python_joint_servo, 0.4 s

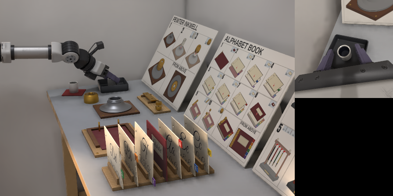R joints -71 73 94 90 141 42 -45, 911 243 44, 79 11 -61, 13 -99 0, 60. Torso joints 641. Base. Camera 32 -1422 556, 51 81 -30, 84 -54 -3
arm.servo_j([-1.230, 1.280, 1.646, 1.566, 2.456, 0.734, -0.778])
arm.gripper.move(0.060)
torso.move(0.641)
base.move(0.000, 0.000, 0.000)

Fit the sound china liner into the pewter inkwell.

arm.servo_j([-1.336, 1.355, 1.634, 1.725, 2.388, 0.794, -0.775])
